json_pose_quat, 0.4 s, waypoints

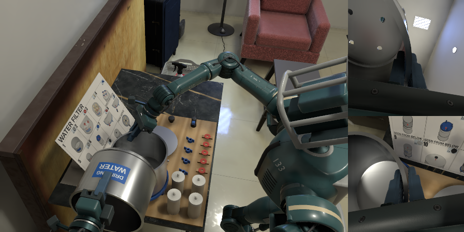R 629 -86 960, 52 38 -76, 52 -85 -8, 10. L 569 254 1176, 0 -100 0, 0 0 100, 7. Base. Camera 333 682 1836, 12 -72 -69, -98 -20 3
{"right": {"position": [0.629, -0.086, 0.960], "rotation": [0.126, -0.907, -0.239, -0.323], "gripper": 0.010}, "left": {"position": [0.569, 0.254, 1.176], "rotation": [0.707, 0.707, -0.001, 0.001], "gripper": 0.007}, "base": [0.000, 0.000, 0.000]}

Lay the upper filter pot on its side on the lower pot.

{"right": {"position": [0.627, -0.086, 0.949], "rotation": [0.133, -0.908, -0.233, -0.322], "gripper": 0.000}, "left": {"position": [0.568, 0.254, 1.177], "rotation": [0.711, 0.703, -0.001, 0.001], "gripper": 0.000}}
